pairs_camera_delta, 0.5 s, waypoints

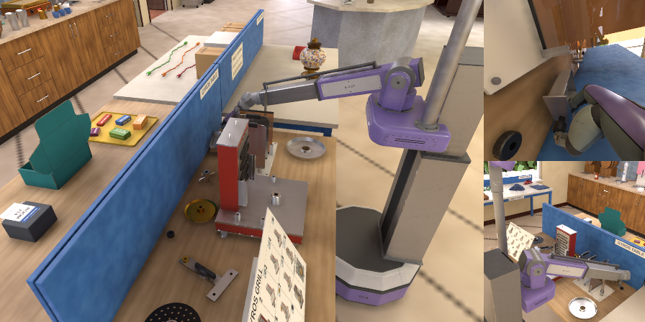R -101 -155 1849, -62 54 57, -23 58 -78, 28, tips 11 24 122, 22 66 123, 7 68 123, -8 28 66, -17 31 58. Base. Camera 1021, -1 -81 -59

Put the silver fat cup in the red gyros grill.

position x=+4 y=-18 z=-16 rotation rx=-0.4 ry=+0.6 rz=+0.9 grip=-15 thumb thumb_x=+11 thumb_y=+44 thumb_z=-22 index index_x=-2 index_y=-25 index_z=-8 middle middle_x=-2 middle_y=-22 middle_z=-10 ring ring_x=+0 ring_y=+0 ring_z=-4 little little_x=+0 little_y=+0 little_z=+0 | base forward=+0 left=+0 turn_left=+0.0
